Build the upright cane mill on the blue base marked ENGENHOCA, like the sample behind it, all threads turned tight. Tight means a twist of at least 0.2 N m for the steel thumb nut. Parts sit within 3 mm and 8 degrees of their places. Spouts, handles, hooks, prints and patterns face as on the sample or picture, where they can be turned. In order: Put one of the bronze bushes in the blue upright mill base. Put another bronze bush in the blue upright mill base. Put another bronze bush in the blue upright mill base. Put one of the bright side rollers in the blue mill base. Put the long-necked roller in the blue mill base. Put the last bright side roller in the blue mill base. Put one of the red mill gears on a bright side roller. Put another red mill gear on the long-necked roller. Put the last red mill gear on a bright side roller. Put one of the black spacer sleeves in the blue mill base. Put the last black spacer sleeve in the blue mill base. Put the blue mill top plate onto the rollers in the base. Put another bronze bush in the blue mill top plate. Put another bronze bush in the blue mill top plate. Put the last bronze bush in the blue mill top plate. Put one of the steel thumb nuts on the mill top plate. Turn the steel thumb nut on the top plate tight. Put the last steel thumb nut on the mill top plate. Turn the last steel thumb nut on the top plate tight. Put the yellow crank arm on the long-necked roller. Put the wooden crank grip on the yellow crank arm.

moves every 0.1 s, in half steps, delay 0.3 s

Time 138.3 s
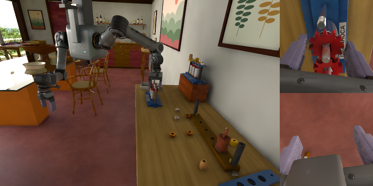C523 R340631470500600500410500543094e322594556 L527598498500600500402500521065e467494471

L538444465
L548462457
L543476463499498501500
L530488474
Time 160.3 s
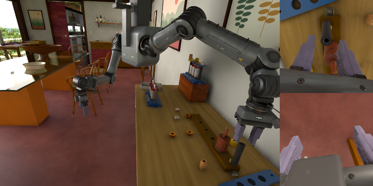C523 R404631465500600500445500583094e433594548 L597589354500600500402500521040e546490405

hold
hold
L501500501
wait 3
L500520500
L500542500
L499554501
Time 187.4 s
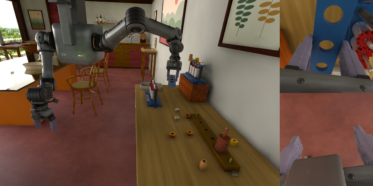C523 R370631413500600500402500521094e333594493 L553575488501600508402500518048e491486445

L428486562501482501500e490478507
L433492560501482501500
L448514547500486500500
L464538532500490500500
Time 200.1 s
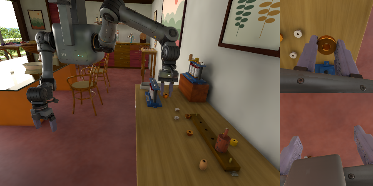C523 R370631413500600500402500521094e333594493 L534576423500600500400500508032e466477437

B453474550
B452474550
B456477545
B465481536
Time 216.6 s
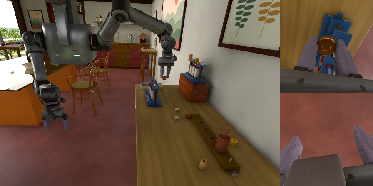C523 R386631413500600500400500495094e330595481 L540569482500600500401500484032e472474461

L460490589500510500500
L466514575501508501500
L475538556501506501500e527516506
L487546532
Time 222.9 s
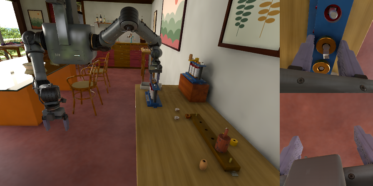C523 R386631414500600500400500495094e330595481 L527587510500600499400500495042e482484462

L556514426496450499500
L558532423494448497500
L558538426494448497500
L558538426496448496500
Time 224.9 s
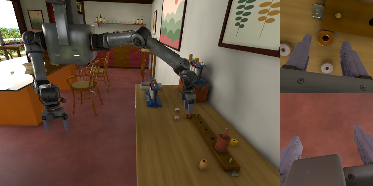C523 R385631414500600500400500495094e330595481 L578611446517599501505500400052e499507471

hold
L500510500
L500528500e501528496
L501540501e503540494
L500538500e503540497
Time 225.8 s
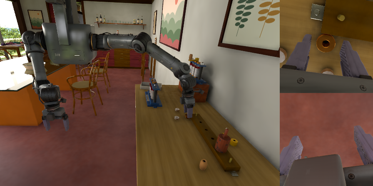C523 R386631414500600500400500495094e330595481 L578619446517599501505500400052e500515471

hold
hold
L500500500500500500469
hold
hold
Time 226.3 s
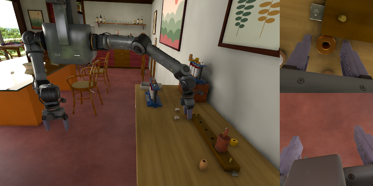C523 R386631414500600500400500495094e330595481 L578620446517599501505500400052e500516471

hold
hold
hold
hold
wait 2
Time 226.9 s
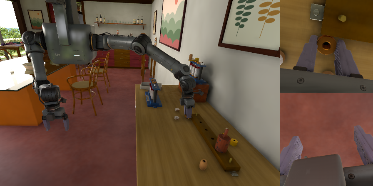C523 R386631414500600500400500495094e330595481 L578620446517599501505500400033e500516471

hold
L497478503500502500500
L492454509500506500500e482462481
L477442522500520500500e468444470
L459438541500532500500e456430465
L447442554500538500500
L443448561501542501500
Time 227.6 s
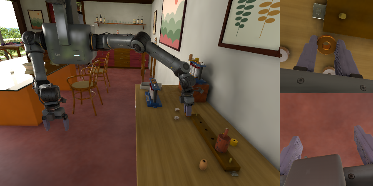C523 R386631414500600500400500495094e330595481 L577615447517598500503500400033e498512469

L441450563501544501500
L443450561501544501500
L441452560501546501500e469458493
L440452561501546501500e470456497
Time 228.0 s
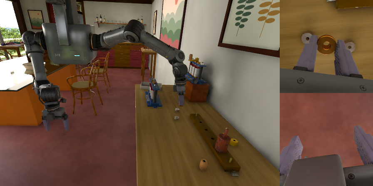C523 R386631414500600500400500495094e330595481 L566602458517598495475500403033e488498461

L438452563501546501500
L438454563501546501500
L438454563501546501500
L440452561500546503500
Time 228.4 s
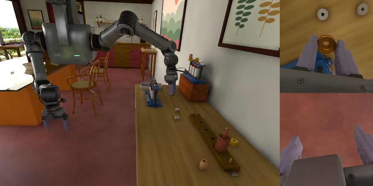C523 R386631414500600500400500495094e330595481 L553591471515598490444500417033e480488458

L440452561500546503500e492460520
L441460563501544501500e493440534
L448490555501538501500e504462528
L458520542501532501500
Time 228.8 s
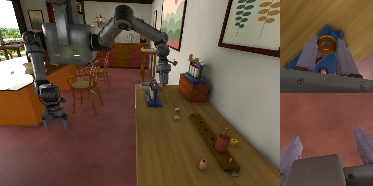C523 R386631414500600500400500495094e330595481 L540580485511598486419500441033e475483458

L475536523501518501500
L493536507
L499522501
hold
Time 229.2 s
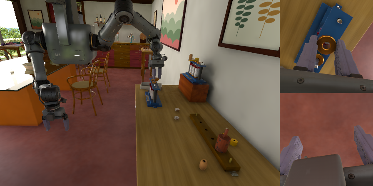C523 R386631414500600500400500495094e330595481 L528577497506598483406501467033e476476463

L500500500
hold
hold
L501504501
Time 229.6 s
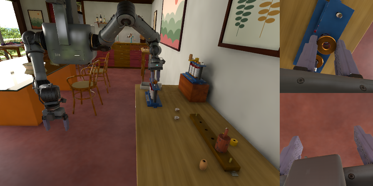C523 R386631414500600500400500495094e330595481 L527582498506598484405500469033e478478463

L503508500
L501510499
L500510500
L500510500
L500508500
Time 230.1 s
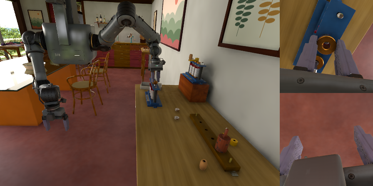C523 R386631414500600500400500495094e330595481 L528583498505599484405500469033e479479463

L500508500
L500510500
L500510500
L500510500
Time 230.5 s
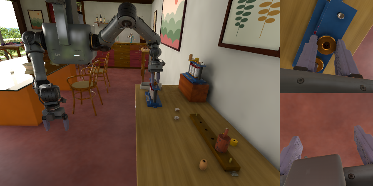C523 R386631414500600500400500495094e330595481 L528585498505598484405500469033e479480463

L500512500
L500514500
L500514500
L500514500
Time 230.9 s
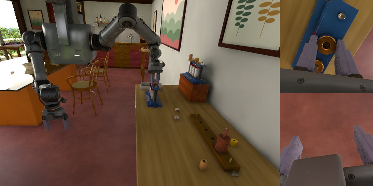C523 R386631414500600500400500495094e330594481 L528587498505598484405500469033e480481463

L500512500
hold
hold
L500506500
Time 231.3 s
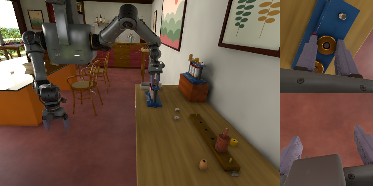C523 R386631414500600500400500495094e330594481 L528588498505598483405500469033e481482463

L500504500500502500510
L500502500
L500502500500500500500
hold
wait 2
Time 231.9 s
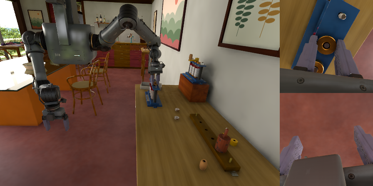C523 R386631414500600500400500495094e330595481 L528588498505598483405500470033e481482463

hold
hold
L506476497
L515454490501498501500
L540460466506492503500
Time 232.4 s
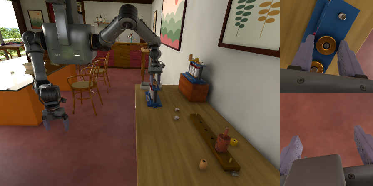C523 R386631414500600500400500495094e330595481 L528588498505598483405500469043e481482463

L563480447509486503505
L573508440509486503500
L574534441509486503500
L569554444507486504500e539534511
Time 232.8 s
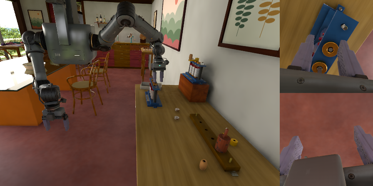C523 R386631414500600500400500495094e330595481 L534581493505599487406500465043e478479462

L563566450507488504500
L562570451506488503500
L559572451506488503500
L557574454506488503500
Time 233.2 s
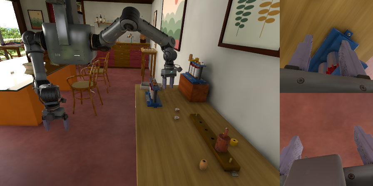C523 R386631414500600500400500495094e330595481 L550589480502600493410499456048e483484463

L551574460506490503500
L535566475503494500500
L515552490501496499500
L504532496
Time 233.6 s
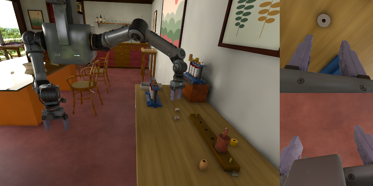C523 R386631414500600500400500495094e330595481 L563605469500600499415499448048e495497468

hold
hold
hold
hold
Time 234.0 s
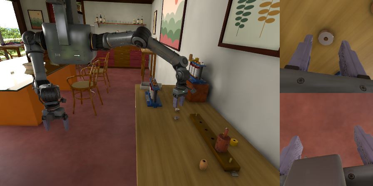C523 R385631414500600500400500495094e330595481 L566615466500600500416500445048e500507471

hold
L499500501
L499502501
hold
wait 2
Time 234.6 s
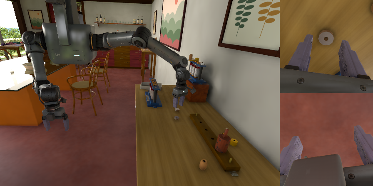C523 R386631414500600500400500495094e330595481 L566614467500600500416500446048e500507471

L500518500
L500536500
L500540503
L500532500
L500518500
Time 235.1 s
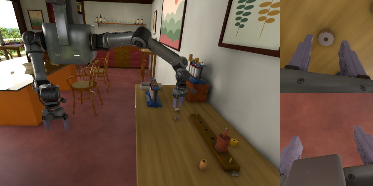C523 R386631414500600500400500495094e330595481 L566616466500600500416500446048e500508471

hold
hold
hold
hold
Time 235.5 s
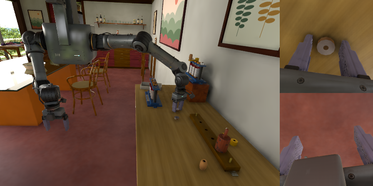C523 R386631414500600500400500495094e330595481 L566623467500600500416500446048e501513472

L499500499500500500469
hold
hold
hold
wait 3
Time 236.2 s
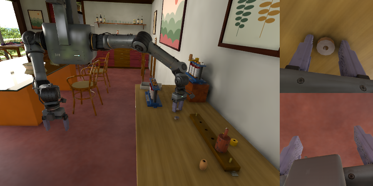C523 R386631414500600500400500495094e330595481 L566623467500600500416500446039e501513472

hold
L499474504500496500500
L496448510500486500500
L485438527500456500500
L473442546500426500500
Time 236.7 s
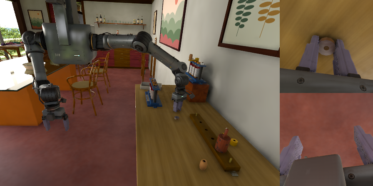C523 R386631414500600500400500495094e330595481 L566623467500600500416500445028e501513472

L466448556500414500500
L467454559501410501500e488426522
L467456559500408503500e490428529
L465456558501410501500e487432529
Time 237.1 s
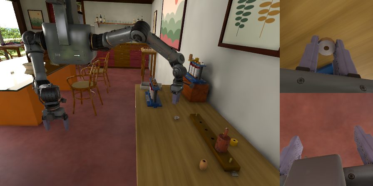C523 R386631414500600500400500495094e330595481 L562609474501600499445500416028e498500471

L466456556501410501500e483436530
L466456556500410500500
L468456558500410500500
L468456558501408501500
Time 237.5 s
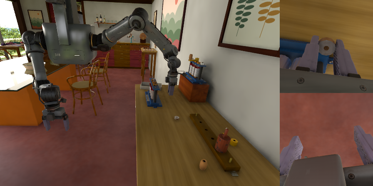C523 R386631414500600500400500495094e330594481 L554599487500600500512500401028e494483477

L468458558501408501500
L465460558500410500500
L465466558500410500500
L467470559500410503500e482468525
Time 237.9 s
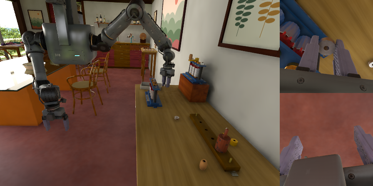C523 R386631414500600500400500495094e330595481 L547589500500600500574500433028e490470484

L468472558500410503500e485478513
L468472558500408500500e483482503
L466472556500408500500e486490492
L466472556500410500500e486488503
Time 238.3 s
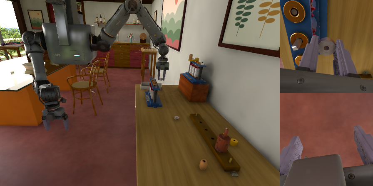C523 R386631414500600500400500495094e330595481 L539582513500600500600500497028e485461492

L468472558500410500500
L468478558501410501500e488484522
L470500549500422503500e506502508
L477526539500436500500e522512512
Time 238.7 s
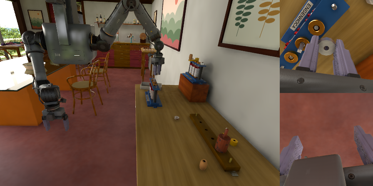C523 R386631413500600500400500495094e330595481 L531576526501600500578500562028e482457492

L487540523500462500500
L495540509
L500524500
hold
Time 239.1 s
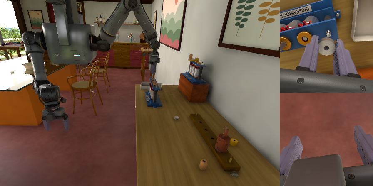C523 R386631414500600500400500495094e330595481 L526578536500600500534500594028e482456496

L500500500
hold
hold
L501504501
L503510500
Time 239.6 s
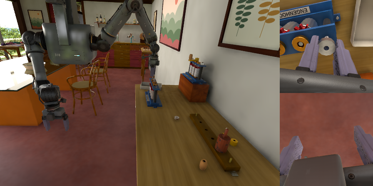C523 R386631414500600500400500495094e330595481 L525582536500600500532500595028e486459498

L503512500
L500510500
L500508500
L500510500
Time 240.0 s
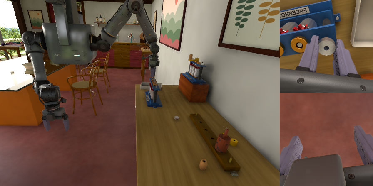C523 R386631414500600500400500495094e330595481 L526583537500600500533500595028e487459498

L500510500
L500510500
L500510500
L500510500
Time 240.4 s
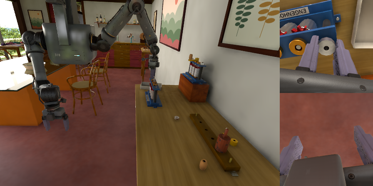C523 R386631414500600500400500495094e330595481 L525586536500600500533500595028e488460498

hold
L500500500
hold
hold
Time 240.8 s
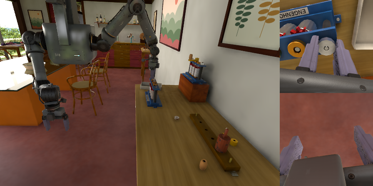C523 R386631414500600500400500495094e330595481 L526587536500600499533501595028e490461499

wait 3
L500500500501544499500
L500500500503590500500
L501500501503604500500
L501500501503606500500
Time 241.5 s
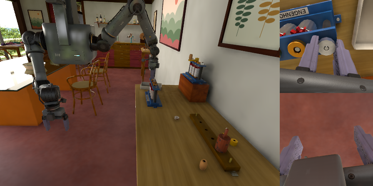C523 R386631414500600500400500495094e330595481 L526587536500600500533501595028e490461499

L501500501503606500500
L501500501503606500500
L501500501503606500500
L501500501501606499500
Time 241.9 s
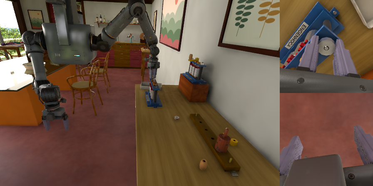C523 R386631414500600500400500495094e330595481 L525587536499600500588500547028e491466493

L501500501501606499500e504518481
L501500501503606500500
L501500501501606501500
L501500501501606501500
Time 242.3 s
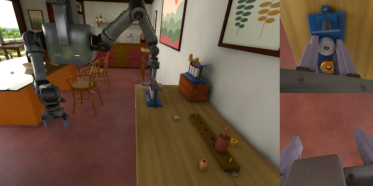C523 R386631414500600500400500495094e330595481 L525587536500600500595500468028e492470487

L501500501503606500500
L501500501501606501500
L501500501501606501500
L501500501503606500500e502518489
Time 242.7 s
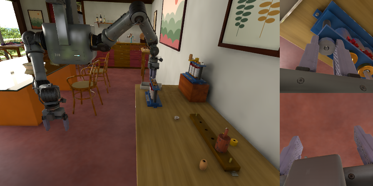C523 R385631414500600500400500495094e330595481 L525587536500600501542501409028e493475483

L503500500503606500500
L503500500503606500500
L503500500503606500500
L503500500503606500500
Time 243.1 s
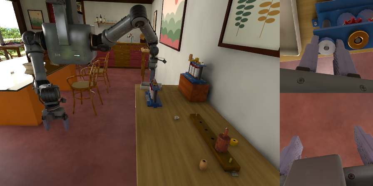C523 R386631414500600500400500495094e330595481 L525587537500600500462501407028e494479480

L503500500503608500500
L503500500501608501500
L503500500501606501500
L501500499503606500500
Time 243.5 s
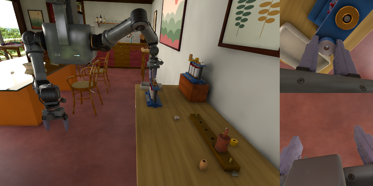C523 R386631414500600500400500495094e330595481 L525587537501600500407501464028e495484477

L501500499503606500500e501516496
L500500500501606501500
L500500500501606501500
L500500500503602500500e497496500
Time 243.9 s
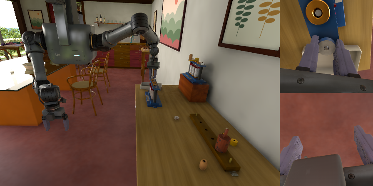C523 R385631414500600500400500495094e330595481 L526587537501600500410501544028e496490475

L500500500503588500500
L500500500503568500500e497500497
L500500500503538500500
hold
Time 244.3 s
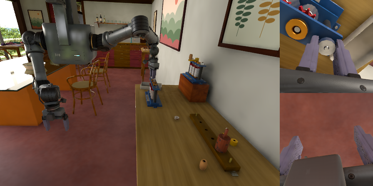C523 R386631414500600500400500495094e330595481 L526588537500600500469500595028e497491475

hold
L500500500501500501510
L500500500500500500509
hold
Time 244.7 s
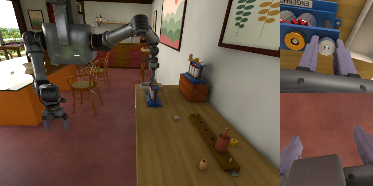C523 R386631414500600500400500495094e330595481 L526588537500600500501500600028e497491475

hold
hold
hold
hold
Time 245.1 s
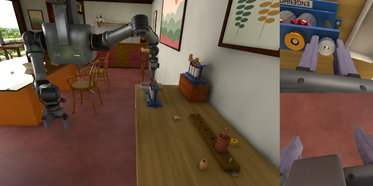C523 R386631414500600500400500495094e330595481 L526588537500600499501501600028e497491475

hold
L500500500501492501500
L500500500500456500500
L500500500500418500500
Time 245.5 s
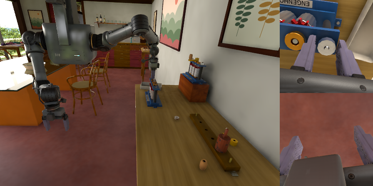C523 R386631414500600500400500495094e330595481 L526588536500600500501500600037e497491475

L500500500500402500500
L500500500501398499500
L500500500501398499500
L500500500499398499500e496476513
